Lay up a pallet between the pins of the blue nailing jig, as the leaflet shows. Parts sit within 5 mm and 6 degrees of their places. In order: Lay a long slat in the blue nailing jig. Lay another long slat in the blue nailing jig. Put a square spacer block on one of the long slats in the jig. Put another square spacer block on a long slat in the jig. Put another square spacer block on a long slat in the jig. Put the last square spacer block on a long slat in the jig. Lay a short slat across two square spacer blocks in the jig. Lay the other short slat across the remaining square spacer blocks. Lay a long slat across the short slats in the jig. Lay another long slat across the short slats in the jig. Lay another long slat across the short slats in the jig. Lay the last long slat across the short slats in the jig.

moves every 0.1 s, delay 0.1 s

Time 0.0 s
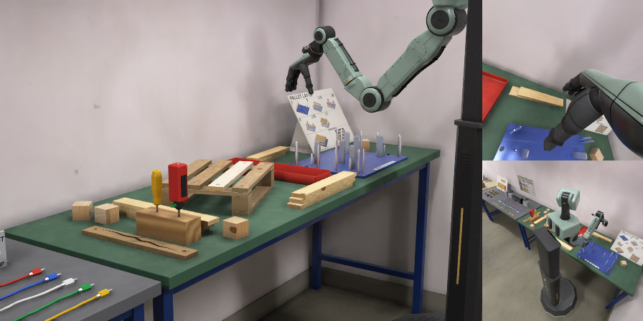C512 R560583983500600500438500578115t519487648i527625649m505626650r484626645e630587925

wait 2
Ri501500500m501500500r500488501
Ri502500500m502500500r500451492
Ri503500500m502500500r502430465
Rm502500500r503443438
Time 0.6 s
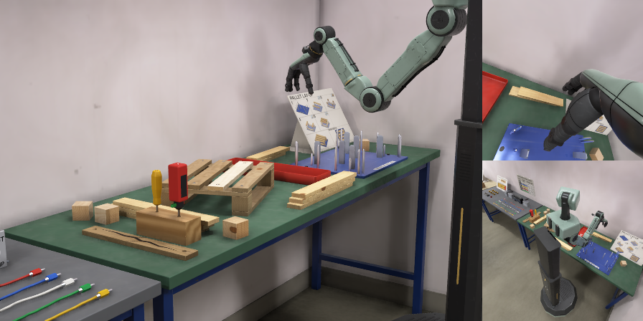C512 R560583983500600500438500578115t519487648i529625649m507626650r483589642e630587925

Rr503475446
hold
Rr500500492
Ri500499500
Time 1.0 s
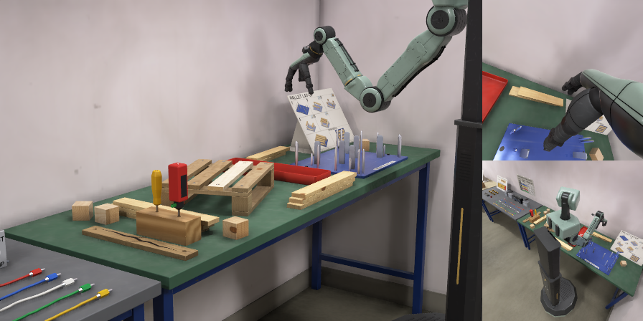C512 R560583983500600500438500578115t519487647i530625649m508626650r486549581e630587925

R501504492t500504501i500494501m500496500
R502509478500499500500t500507501i500491501m500493500
R504515465500497500500t500509501i500489500m500490500
R505519456500496500500t500510500i500490500m500490500
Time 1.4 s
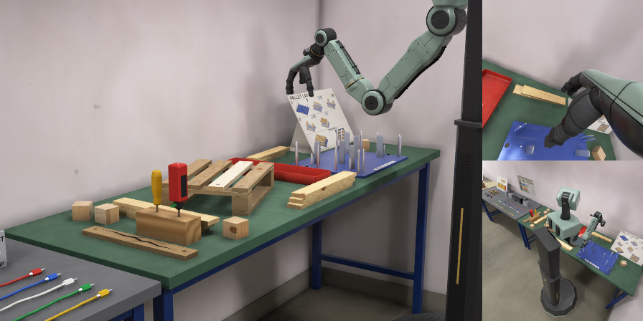C512 R561586977500600500437500577107t520493649i530617650m508620650r486549580e632589922

R505521452500497500500t500510500i500490500m500489500
R505522451500497500500t500510500i500490500m500489500
R505522451499496499500t500510500i500496500m500489500
R505522452499496499500t500505500i500496500m500495500
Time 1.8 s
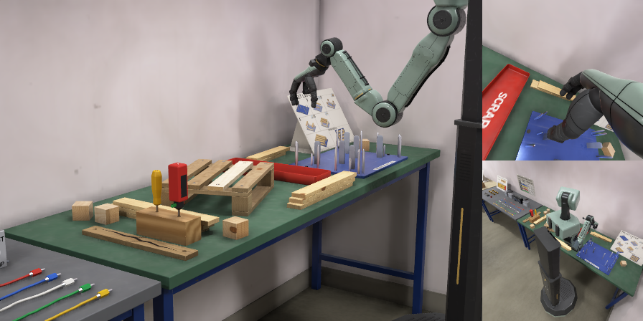C512 R564596956499600501433499574080t520505649i530603650m508606650r486549580e639599908

R505522452499497500500t500504500m500497500
R505522451499497500500t500503500m500498500
R505522451499496500500t500514500i500493500m500492499r500500497
R505522451499496500500t500501500i501500500m500499500r500499500
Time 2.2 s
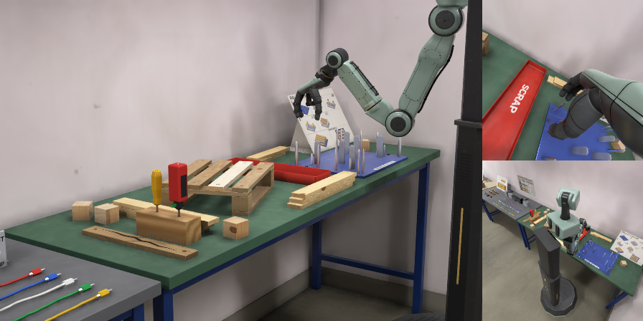C512 R566605934500600500429500570070t520512649i530601650m508601650r486549580e649606896

R506522452500497499500r500500501
R505522452500497499500i500503500
R505522451499496500500
R505522451499496500500
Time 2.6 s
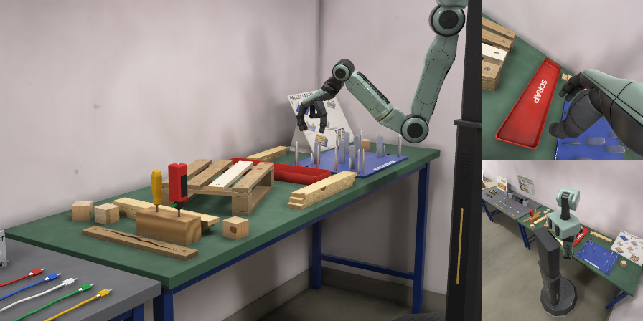C512 R569615913500600501426499567069t520512649i531600650m508600650r486548580e660610887

R505522452499496500500
R505522452499496500500
R505522452499497500500
R505522451499497500500
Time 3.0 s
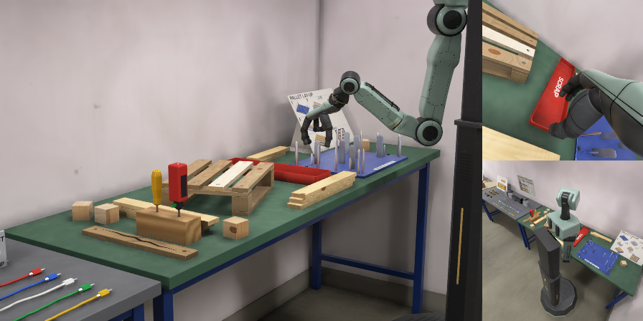C512 R571625891500600501422499563069t520512649i531600650m508600650r486548580e670612882

R506522451499496500500
R505522452499496500500
R505520455499497500500
R504517460499497500500
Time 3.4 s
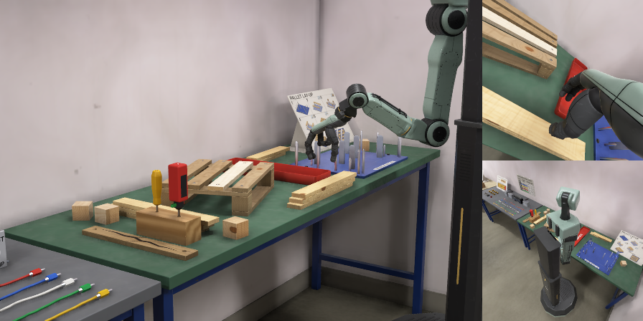C512 R574634870500600501419499559069t520512649i531600650m508600650r486548580e676612880

R503513471
R502508483498498499500
R500503491
R500502496
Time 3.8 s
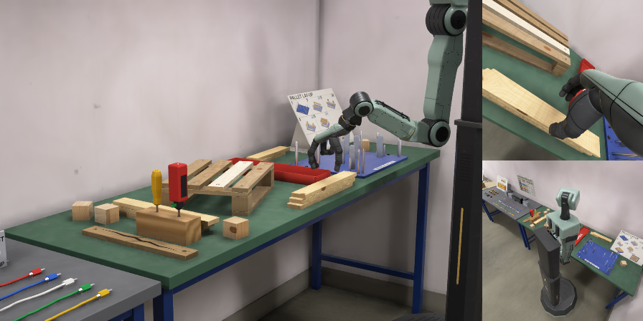C512 R575639859500600500417500556070t520512649i531600650m508600650r486548580e676612879

R500501498500500500500
hold
hold
R500502500
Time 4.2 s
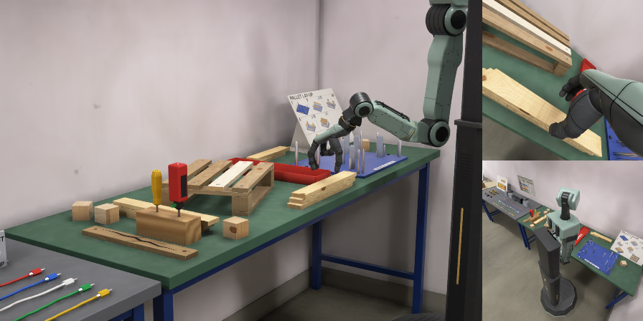C512 R575640858500600500417500556070t520512649i531600650m508600650r486548580e676612879

R501510502
R502520504
R502525503
R501526502
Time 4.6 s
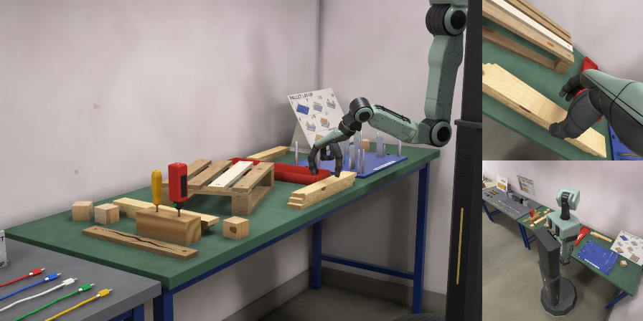C512 R576646859501600500417500556070t520512649i531600650m508600650r486548580e677612880

R500522501
R500515500
R500507500
hold
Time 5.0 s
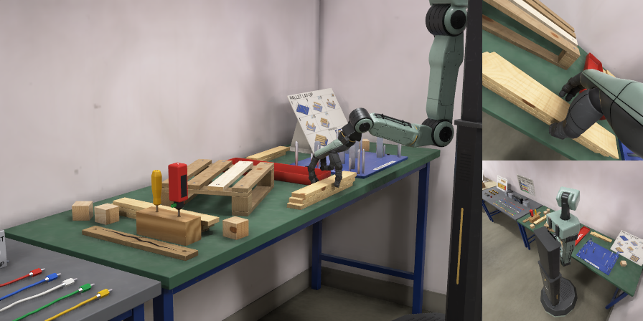C512 R576654859501600500417500556070t520512649i531600650m508600650r486548580e680613881

hold
Rt500502500i500499500m500498500
Rt500506500i500495500m500495500
Rt500509500i500492500m500492500
Rt500511500i500490500m500490500
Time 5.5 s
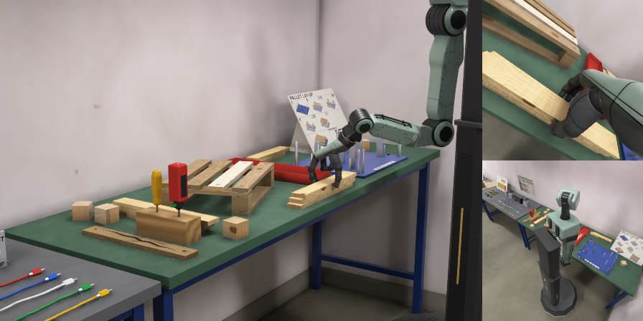C512 R576654859500600500417500556063t520515649i530597650m508597650r486548580e680613881

Rt500509500i500495500m500495500
Rt500497500i500495500m501500500
Rt501512498i500493499m500493498r500500498
Rt502528494i499486497m499486496r500500496
R500498500t503541488i498481495m499481494
R501486502r500500496
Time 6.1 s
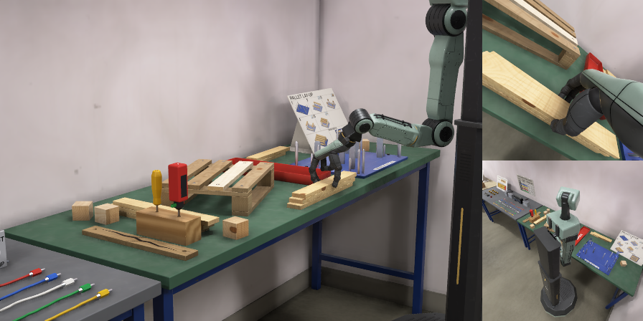C512 R576654859500600500417500556050t520521649i531590650m508590650r486549578e680613881

R502472505t504541488i498479495m500480494r500500497
R505462514t504539489r500500497
R509459524500500500500t503536490i498481496m499481495r500501497
R512465534t503532492i499483497m499484496r500501497
